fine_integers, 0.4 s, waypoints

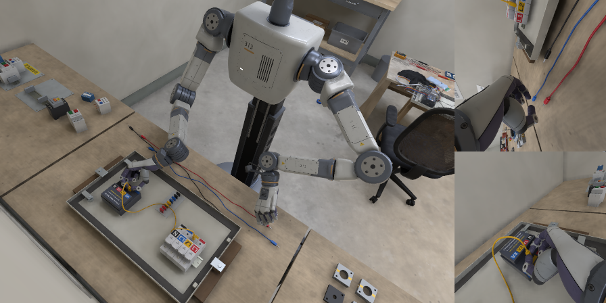R 655 -132 63, 75 21 -63, 31 -95 6, 0, tips 19 36 106, 19 55 109, 6 45 62, -10 43 56, -22 42 51. L 414 331 46, 0 62 -79, -100 0 0, 6, tips 18 -32 106, 18 -62 108, 6 -43 74, -10 -40 66, -21 -39 60. Base. Camera 938 361 942, -58 -29 -76, -58 80 14
65543,-13237,6308,-27201,-4709,-13142,0,1939,3588,10636,1852,5531,10874,643,4525,6220,-996,4336,5563,-2202,4214,5061,41361,33109,4589,-18402,18369,6305,571,1751,-3195,10613,1806,-6194,10798,598,-4338,7414,-973,-4017,6584,-2142,-3857,5983,0,0,0

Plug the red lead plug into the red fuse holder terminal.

65533,-13217,6353,-27194,-4693,-13154,911,1795,3029,10696,1806,6211,10819,643,4375,6820,-996,4136,5963,-2202,4064,5361,41324,33123,4623,-18403,18364,6299,612,1757,-3195,10647,1826,-6214,10766,584,-4372,7375,-978,-4013,6576,-2119,-3859,5986,-2,11,-4
